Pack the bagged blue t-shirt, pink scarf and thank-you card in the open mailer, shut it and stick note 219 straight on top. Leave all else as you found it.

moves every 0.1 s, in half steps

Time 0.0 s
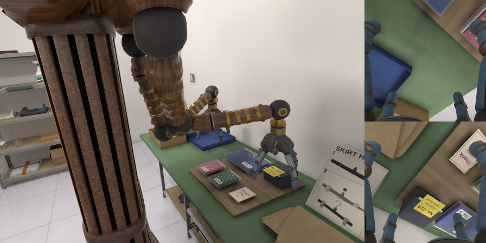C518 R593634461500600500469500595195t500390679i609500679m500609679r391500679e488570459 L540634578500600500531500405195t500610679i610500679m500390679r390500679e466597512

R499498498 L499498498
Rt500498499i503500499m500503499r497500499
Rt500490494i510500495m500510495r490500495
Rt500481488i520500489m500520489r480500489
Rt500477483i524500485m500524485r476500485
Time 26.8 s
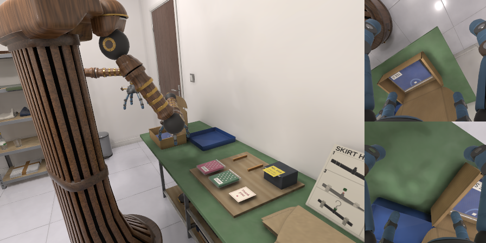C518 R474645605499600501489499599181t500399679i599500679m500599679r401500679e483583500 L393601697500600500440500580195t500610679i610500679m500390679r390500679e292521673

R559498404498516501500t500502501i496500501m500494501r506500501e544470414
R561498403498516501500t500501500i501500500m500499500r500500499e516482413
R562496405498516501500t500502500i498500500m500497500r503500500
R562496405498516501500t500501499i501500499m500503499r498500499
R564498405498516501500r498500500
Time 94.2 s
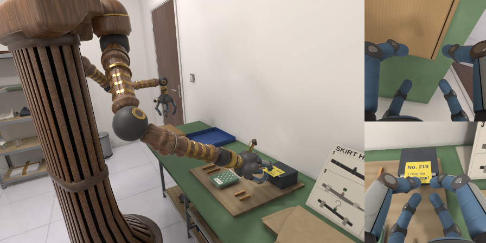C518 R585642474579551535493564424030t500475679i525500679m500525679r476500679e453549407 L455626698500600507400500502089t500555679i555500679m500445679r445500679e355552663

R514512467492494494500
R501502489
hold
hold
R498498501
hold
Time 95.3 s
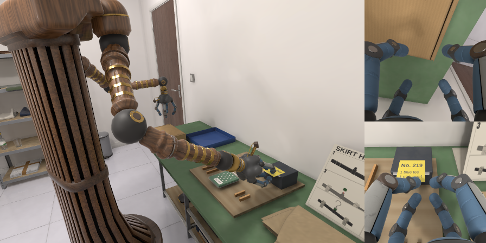C518 R587643470579550536497562421030t500475679i525500679m500525679r476500679e452551408 L455626698500600507400500502089t500555679i555500679m500445679r445500679e354553663

hold
R508514506
R516530512
R521536515
R522530513
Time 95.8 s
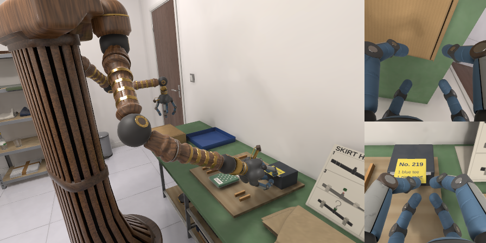C518 R591650473579550536497562421030t500475679i525500679m500525679r476500679e454557413 L455626698500600507400500502089t500555679i555500679m500445679r445500679e354553663

R522518513
R524506512
R523500510
R521498509
R512496507
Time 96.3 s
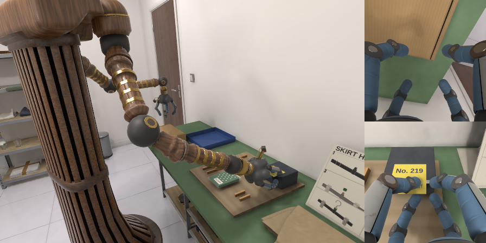C518 R598652476579550536497562421030t500475679i525500679m500525679r476500679e460560418 L455626698500600507400500502089t500555679i555500679m500445679r445500679e354553663

hold
hold
Rt500503500i497500500m500497500r503500500
Rt500505500i495500500m500494500r505500500
Rt500506500i494500500r505500500
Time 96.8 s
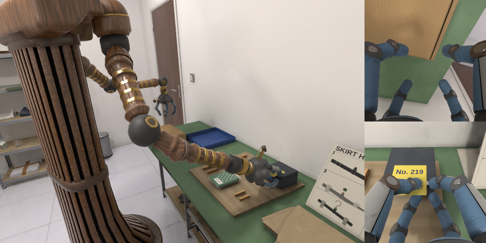C518 R598652476579550536497562421025t500478679i523500679m500522679r478500679e461559418 L454626698500600507400500502089t500555679i555500679m500445679r445500679e354553663

Rt500506500i494500500m500494500r505500500
Rt500506500i494500500m500494500r505500500
Rt500506500i494500500m500494500r506500500
Rt500506499i494500499m500493499r506500499
Rt500506499i493500499m500493499r506500499
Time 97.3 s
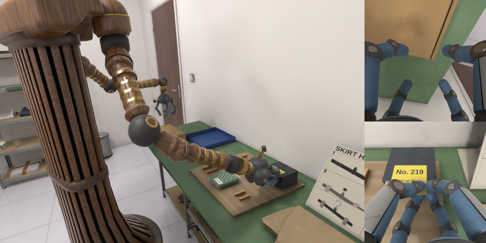C518 R598652476579550536497562421007t500487679i514500679m500513680r485500679e461560418 L454626698500600507400500502089t500555679i555500679m500445679r445500679e354553663

Rt500500499i494500499m500494499r501500499
Ri494500499
Rt500506497i494500496m500494496r507500496
Rt500513494i486500491m500487492r516500492
Rt500514493i482500488m500483489r519500490
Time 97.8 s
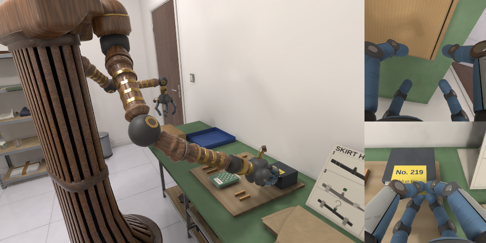C518 R598652476579550536497562421002t500488679i510501679m501510679r488500678e461560419 L455626698500600507400500502089t500555679i555500679m500445679r445500679e354553663

Rt500514493i481500488m499482489r518500490
Rt500515491i479499486m498480486r519500488
Rt500516491i477499485m498478485r521500487
R496500499t500516490i476499484m498476484r522500486
Ri477499484
Rm498477484
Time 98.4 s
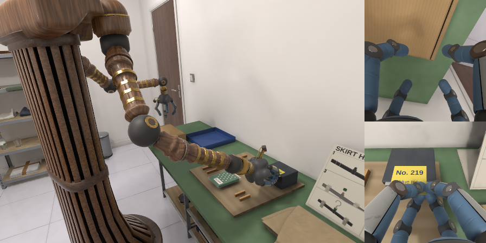C518 R598652476579549536497562421001t500489679i509501679m501509678r489500678e461560419 L454626698500600507400500502089t500555679i555500679m500445679r445500679e354553663

R496498499499500502500
R498492501496500509500
R501486502492500517500e580412467
R501484502492500517500t501516490m498478485e586406473
R500486500491500515500e577416486
